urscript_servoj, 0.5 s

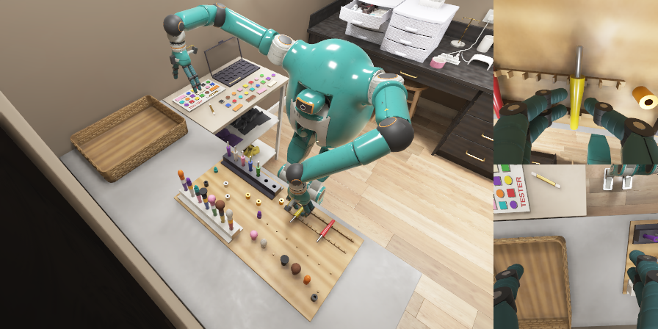R joints 106 100 -78 94 108 -101 -71, 416 -461 313, 0 0 -100, 0 100 0, 126, tips 0 -75 146, 12 74 147, -12 74 147. L joints 111 51 -119 95 -71 61 -34, 455 204 40, -14 12 -98, 0 -99 -12, 20, tips 0 19 145, 12 -18 146, -12 -18 147. Torso joints 466. Base. Camera 982 425 955, -47 -45 -76, -67 74 -2
servoj([1.8481, 1.7477, -1.3590, 1.6491, 1.8890, -1.7602, -1.2306]) # right
rq_move(0) # right
set_thumb([0.000, -0.075, 0.146]) # right
set_index([0.012, 0.074, 0.147]) # right
set_middle([-0.012, 0.074, 0.147]) # right
servoj([1.9287, 0.8899, -2.0686, 1.6662, -1.2448, 1.0702, -0.5974]) # left
rq_move(214) # left
set_thumb([0.000, 0.019, 0.145]) # left
set_index([0.012, -0.018, 0.146]) # left
set_middle([-0.012, -0.018, 0.147]) # left
set_torso([0.466])
set_base([0.000, 0.000, 0.0000])

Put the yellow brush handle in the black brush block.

servoj([1.9118, 0.8796, -2.0706, 1.6571, -1.2557, 1.0570, -0.5936]) # left
rq_move(255) # left
set_thumb([0.000, 0.010, 0.143]) # left
set_index([0.012, -0.011, 0.145]) # left
set_middle([-0.012, -0.010, 0.145]) # left
